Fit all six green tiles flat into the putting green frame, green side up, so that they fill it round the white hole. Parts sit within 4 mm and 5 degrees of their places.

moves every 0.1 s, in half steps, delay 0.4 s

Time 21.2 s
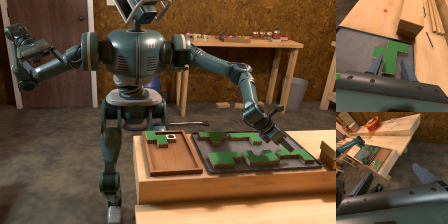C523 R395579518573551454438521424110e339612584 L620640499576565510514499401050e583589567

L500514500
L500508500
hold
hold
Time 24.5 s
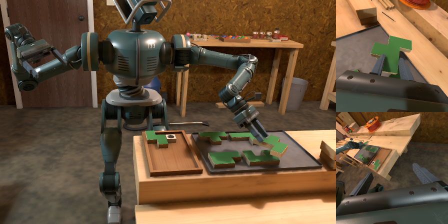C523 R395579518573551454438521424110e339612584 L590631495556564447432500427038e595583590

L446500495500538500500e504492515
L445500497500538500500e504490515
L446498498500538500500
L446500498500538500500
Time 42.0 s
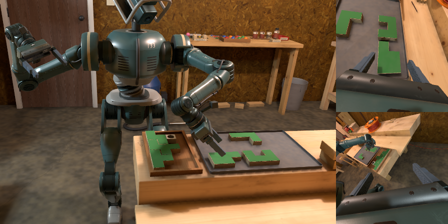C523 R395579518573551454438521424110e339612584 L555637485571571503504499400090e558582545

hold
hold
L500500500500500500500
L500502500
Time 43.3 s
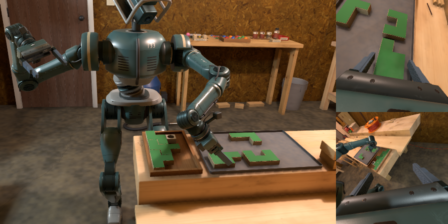C523 R395579518573551454438521424110e339612584 L557646485570571510514500401090e555588544

hold
L500500500500500500479
hold
hold
hold
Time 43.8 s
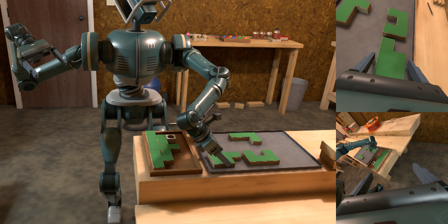C523 R395579518573551454438521424110e339612584 L557646485570571510514499401090e555588544

hold
hold
hold
hold
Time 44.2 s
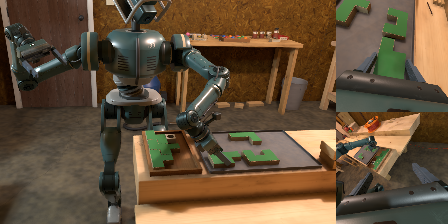C523 R395579518573551454438521424110e339612584 L557646485570571510514499401078e555588544

L500488500
L500474500
L499460499500506500500
L497454497500514500500
L494454494500524500500
L491460492500534500500
L489472489500538500500
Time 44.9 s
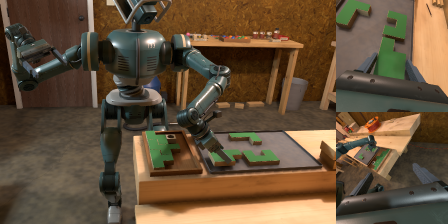C523 R395579518573551454438521424110e339612584 L557641485570571508512499401078e556586544

L486482489500538500500
L486492489500538500500
L484496490500540500500
L484500490500540500500
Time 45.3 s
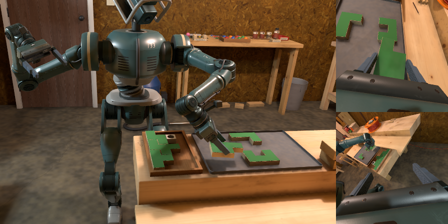C523 R395579518573551454438521424110e339612584 L555633484570571492490499401078e562580547

L483500489500538500500
L483500489500538500500
L483500492500538500500
L483500492500538500500
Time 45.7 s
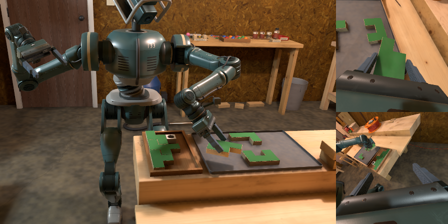C523 R395579518573551454438521424110e339612584 L551632482565571472461499408078e567578550

L481500490500540500500
L480500492500540500500e521488521
L480500492500538500500
L480498492500538500500
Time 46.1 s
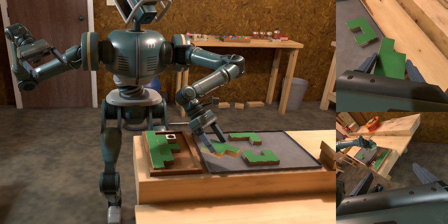C523 R395579518573551454438521424110e339612584 L548632480555571455437499422078e572577554

L482498493500538500500
L480500495500538500500
L482500493500540500500
L482498493500540500500
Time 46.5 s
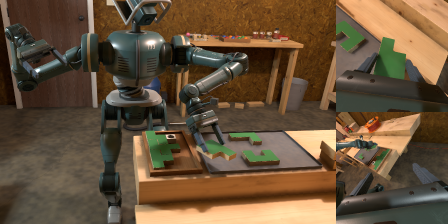C523 R395579518573551454438521424110e338612583 L543632478540570441417500444078e577575559

L480498495499538501500
L477500495499538501500e516492518
L479500496500538500500
L479500496500540500500
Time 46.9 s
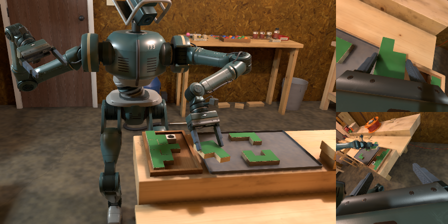C523 R395579518573551454438521424110e338612583 L539632476521571432405500470078e581576564

L480504497501540501500
L480498497500538500500
L479498499500538500500
L479500499500538500500
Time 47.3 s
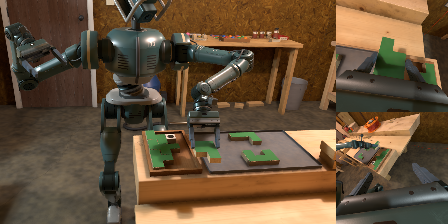C523 R395579518573551454438521424110e340612584 L535632476501570429400500499078e584574568

L479500499500540500500
L480500500500540500500
L479498499499540499500
L479498499499538499500
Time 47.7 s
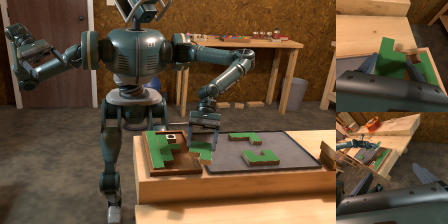C523 R395579518573551454438521424110e339612584 L529632475478571433405499530078e586573570

L480500500500538500500
L482500502500540500500
L480500503500540500500
L480500503499540499500
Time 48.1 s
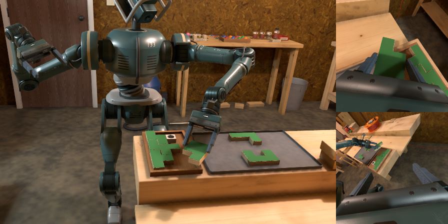C523 R395579518573551454438521424110e339612584 L526632475462571440415500553078e585572569

L480500503499540499500
L480500503500540500500
L483502503500540500500
L483506503500540500500
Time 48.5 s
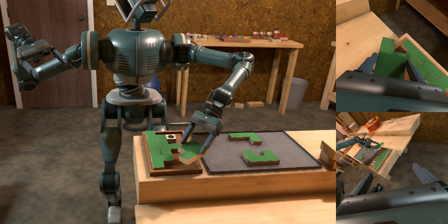C523 R395579518573551454438521424110e339612584 L522632475447571453434499575078e584578567

L485512504499540499500
L487518504499536499500
L490522504500532500500
L494522503500524500500
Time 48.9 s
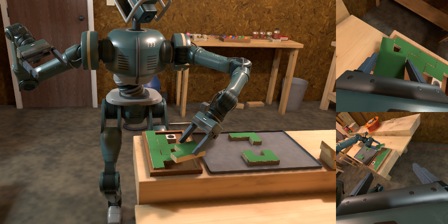C523 R395579518573551454438521424110e339612584 L518633476435571471459499591078e579584562

L497522503500516500500
L500514500
L500506500
hold
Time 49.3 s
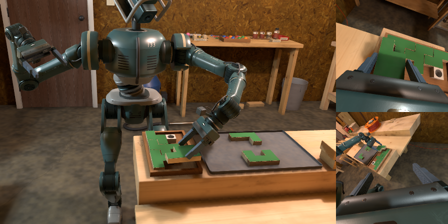C523 R395579518573551454438521424110e339612584 L516637477430570487481499598078e573588556

hold
L500504500
L499508499500502500500
L499510499
L500508500
